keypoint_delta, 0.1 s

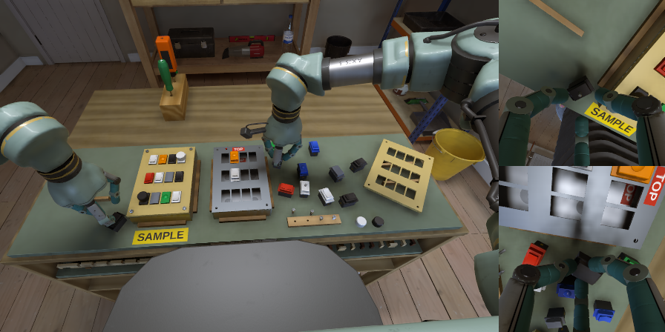R 79 496 411, 0 100 1, 27 -1 96, 19, tips 0 -16 145, 16 8 146, -16 9 146. L -324 487 252, 0 100 0, 40 -1 92, 38, tips 0 27 147, 23 -13 146, -23 -14 147. Base. Head -4 52. Camera 581, 0 79 61, 100 0 0

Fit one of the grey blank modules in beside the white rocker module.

R476462479506499510494500483t500506497i490496496m510496496 L500500500502500504498500495i501500500m500500500 B500500500
